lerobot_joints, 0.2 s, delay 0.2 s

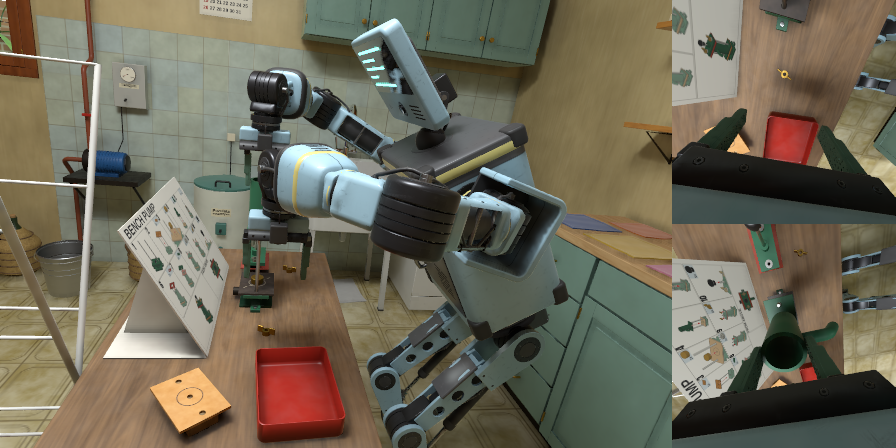R joints 148 10 -96 75 -64 96 -24, 521 -13 312, 0 0 -100, -100 0 0, 58. L joints 137 44 -99 109 102 -88 -26, 485 198 181, 0 -1 -100, -100 1 0, 100. Torso joints 355. Base. Camera 512 928 537, -18 -93 -32, -98 15 11
{"right_j1.pos": 148.2, "right_j2.pos": 9.6, "right_j3.pos": -96.1, "right_j4.pos": 75.4, "right_j5.pos": -63.6, "right_j6.pos": 95.6, "right_j7.pos": -24.3, "right_grip.pos": 53, "left_j1.pos": 136.7, "left_j2.pos": 44.1, "left_j3.pos": -99.3, "left_j4.pos": 109.3, "left_j5.pos": 101.7, "left_j6.pos": -87.8, "left_j7.pos": -26.4, "left_grip.pos": 91, "t1.pos": 355.4, "forward.pos": 0.0, "left.pos": 0.0, "turn_left.pos": 0.0}

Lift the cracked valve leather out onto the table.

{"right_j1.pos": 149.7, "right_j2.pos": 9.1, "right_j3.pos": -94.9, "right_j4.pos": 72.8, "right_j5.pos": -62.7, "right_j6.pos": 98.0, "right_j7.pos": -25.3, "right_grip.pos": 43, "left_j1.pos": 136.7, "left_j2.pos": 44.2, "left_j3.pos": -99.3, "left_j4.pos": 109.4, "left_j5.pos": 101.7, "left_j6.pos": -87.8, "left_j7.pos": -26.3, "left_grip.pos": 90, "t1.pos": 355.6, "forward.pos": 0.0, "left.pos": 0.1, "turn_left.pos": 0.0}
